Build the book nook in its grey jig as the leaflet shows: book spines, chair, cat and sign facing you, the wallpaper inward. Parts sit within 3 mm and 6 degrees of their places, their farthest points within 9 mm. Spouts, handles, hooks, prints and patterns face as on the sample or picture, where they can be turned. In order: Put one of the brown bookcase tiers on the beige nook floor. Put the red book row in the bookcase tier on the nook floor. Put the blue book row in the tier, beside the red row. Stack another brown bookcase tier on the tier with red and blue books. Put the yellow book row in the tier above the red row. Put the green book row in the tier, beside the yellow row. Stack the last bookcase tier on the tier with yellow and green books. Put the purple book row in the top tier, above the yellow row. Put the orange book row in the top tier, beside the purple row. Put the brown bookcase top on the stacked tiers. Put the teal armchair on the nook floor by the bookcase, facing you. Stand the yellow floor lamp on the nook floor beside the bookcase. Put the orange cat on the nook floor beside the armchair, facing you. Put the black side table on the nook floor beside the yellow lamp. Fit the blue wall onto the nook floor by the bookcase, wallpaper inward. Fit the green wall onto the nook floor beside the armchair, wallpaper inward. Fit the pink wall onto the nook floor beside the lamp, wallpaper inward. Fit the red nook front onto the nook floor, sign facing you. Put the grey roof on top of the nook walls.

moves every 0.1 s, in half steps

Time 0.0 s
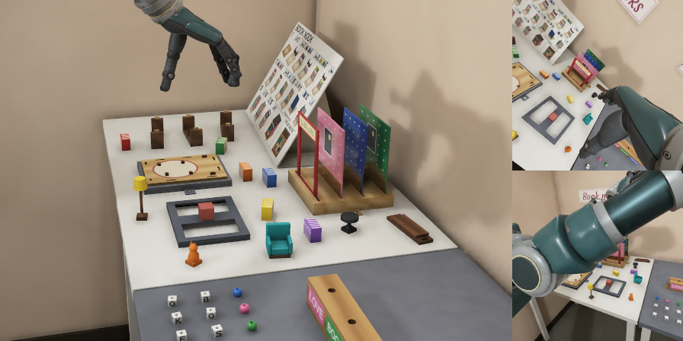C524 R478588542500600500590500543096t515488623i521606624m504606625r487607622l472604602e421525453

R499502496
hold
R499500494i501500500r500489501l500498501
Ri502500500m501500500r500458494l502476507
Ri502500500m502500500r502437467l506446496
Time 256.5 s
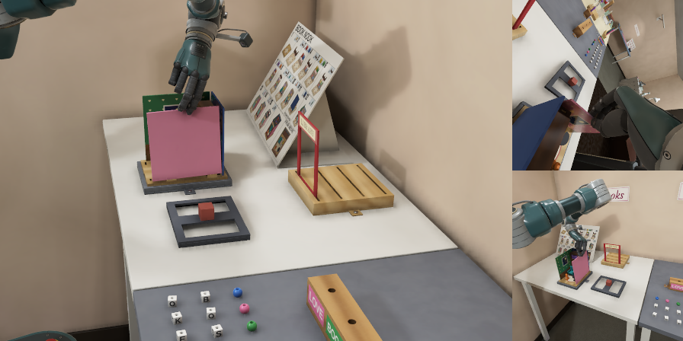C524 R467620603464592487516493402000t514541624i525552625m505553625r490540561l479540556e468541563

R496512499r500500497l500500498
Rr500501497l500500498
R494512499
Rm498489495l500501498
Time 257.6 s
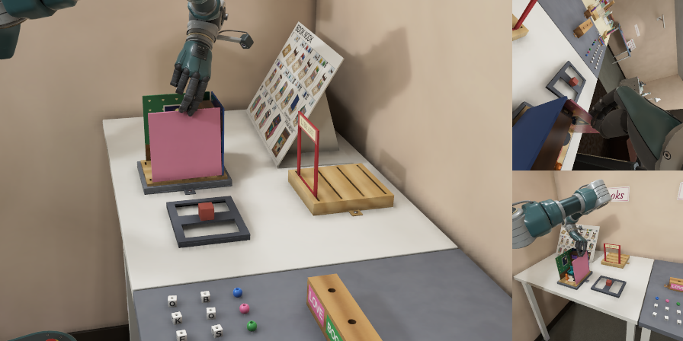C524 R467621603464593487516493402000t514540624i525552625m505553624r490543556l478542551e468541563

R496500501t500499500i500501500m500501500
Rt500499500i500502500m500502500r500499500
Rt500498500i500502499m500503500
Ri500503499m500504500
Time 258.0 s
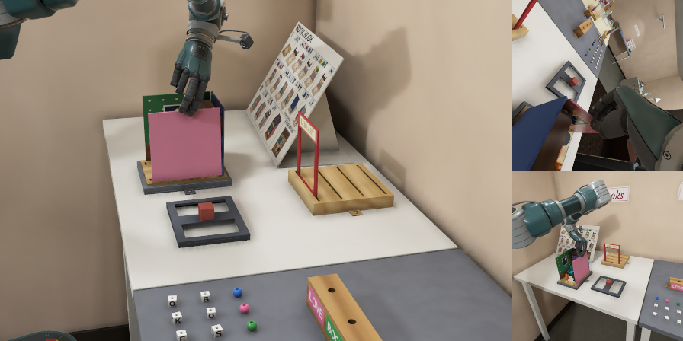C524 R467621603464593487516493402002t514538624i525555626m505555624r490541556l478541552e468541563

R498500502t500493500i500508500m500509501r500498502l501500502
Rt501494500i499507500m501507501r500499506l500500503
Rm501504501r500500505l501499503
Rr500500504l501498504
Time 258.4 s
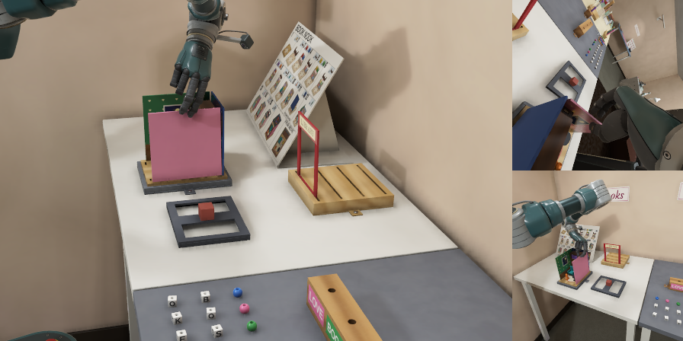C524 R467621603464593487516493402016t515532624i524562625m506562625r490540561l478541554e468541563

R496490501
R498474502500498498500r500500502l501499503
R497468503501488496500r500500502l500500502
R497474505501476494500r500500502l500500502
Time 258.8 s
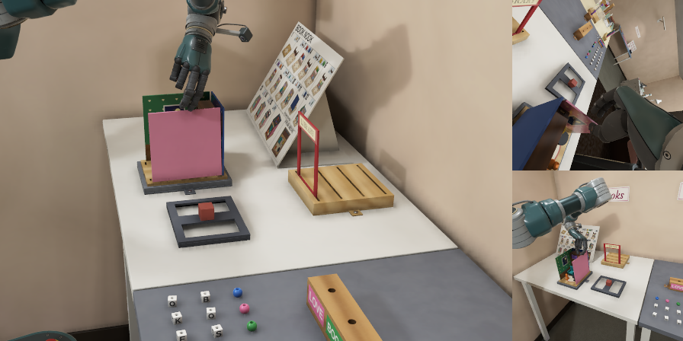C524 R468617603466593486520493402016t515531624i524562625m506562625r490540564l479539558e467539562

R498482508504468493500r500500502
R500486510506464491500r500500502
R502488511506464491500
R502488511506464491500e494480499
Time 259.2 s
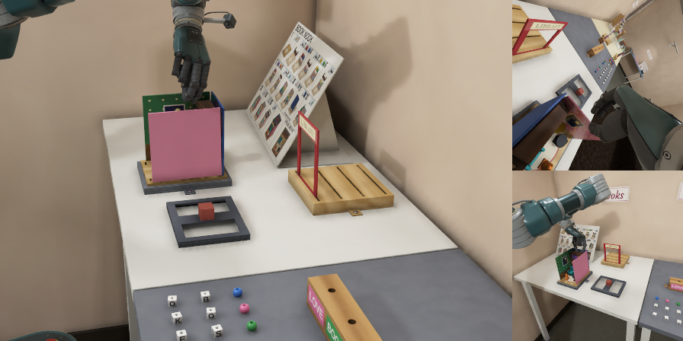C524 R468614605476595482544494410016t515531624i524562625m506562625r490540566l479539559e466536562

R499490512506462493500
R499488512506462493500
R501488513508464493500
R501490513510464494500
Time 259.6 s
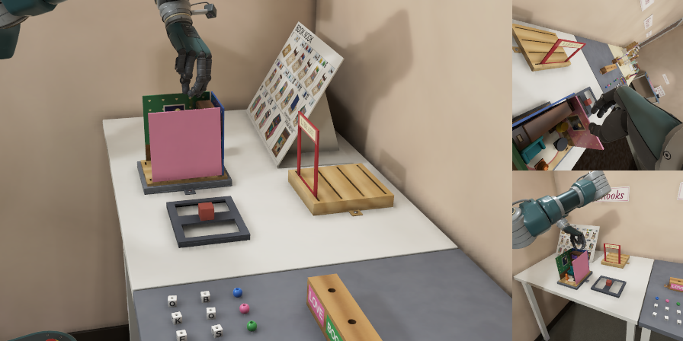C524 R470611607486597482567495426016t515531624i524562625m506562625r490540566l479539559e465532561

R502492511510462494500
R502492511509462496500
R501490513509464496500
R499490512509464496500
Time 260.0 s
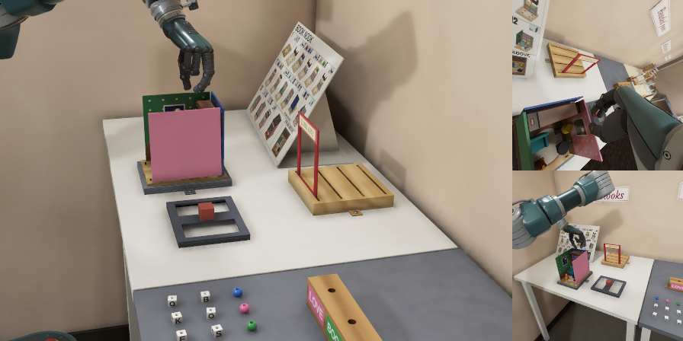C524 R471610609493599485583497444016t515531624i524562625m506562625r490540566l479539559e464531555

R499492512509464496500e489492465
R502492511511464498500
R504490511511464498500
R504492511511462498500
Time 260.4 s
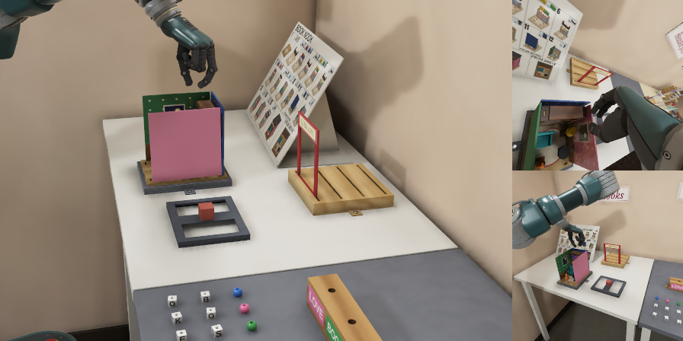C524 R472608612499600492596498472016t515531624i524562625m506562625r490540566l479539559e461531547

R501492513510464500500e488528442
R501494513510466500500e488536444
R500496510508472500500
R501498506506482499500
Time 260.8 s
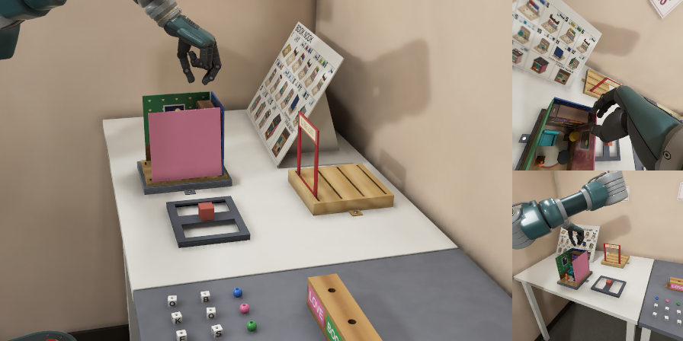C524 R473607615500600498600500494016t515531624i524562625m506562625r490540566l479539559e459536537

R499498506504490501500
hold
hold
R498500500
hold
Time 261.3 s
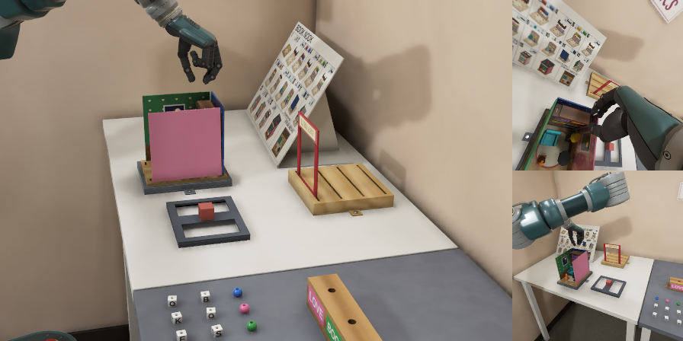C524 R474607615500600500600500501016t515531624i524562625m506562625r490540566l479539559e458537535

B499499496
B494494485
B488488469
B482483453
